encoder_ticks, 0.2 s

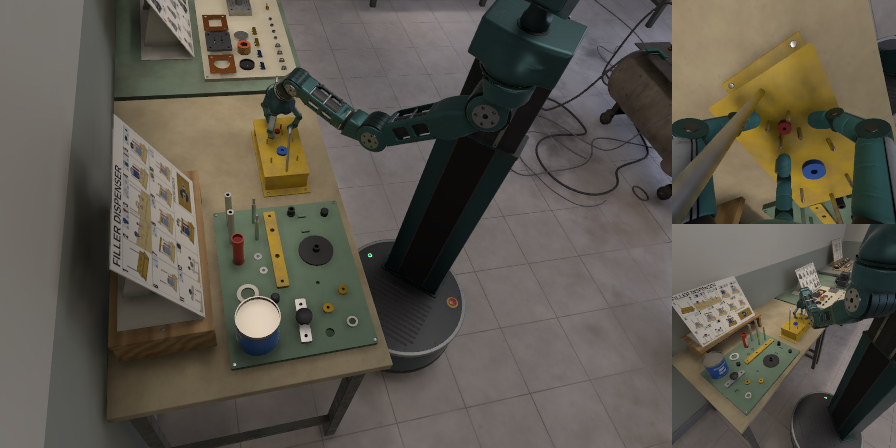R joints 89 41 64 -12 -66 -162, 75 -585 850, 1 -2 -100, 27 96 -2, 62, tips 0 -39 146, 34 20 146, -34 20 146. Torso joints 642. Base. Camera 1084 73 1974, -56 -22 -80, -51 85 13
3056,2518,2778,1916,1295,209,62,0,-39,146,34,20,146,-34,20,146,642,0,0,2048

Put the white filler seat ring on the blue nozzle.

3056,2518,2779,1916,1294,209,61,0,-39,145,34,20,146,-34,20,145,642,0,0,2048
